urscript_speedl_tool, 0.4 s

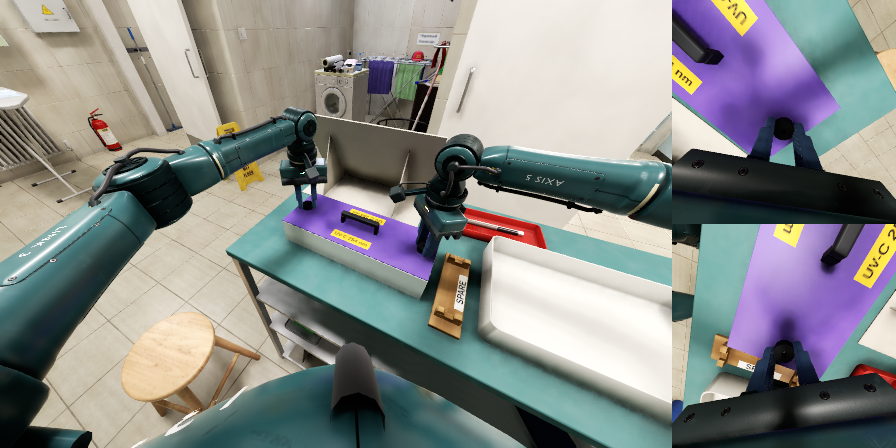R 198 370 340, 0 100 0, -12 0 99, 26. L -79 369 498, 0 100 0, -99 0 -11, 25. Base. Camera 466, 0 67 74, 100 0 0

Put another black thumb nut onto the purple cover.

speedl(in_tool([0.000, 0.000, 0.000, 0.00, 0.00, 2.02]), a=5) # right
rq_move(214) # right
speedl(in_tool([0.001, 0.000, 0.000, -0.01, -0.01, 2.09]), a=5) # left
rq_move(209) # left
set_base([0.000, 0.000, 0.000])
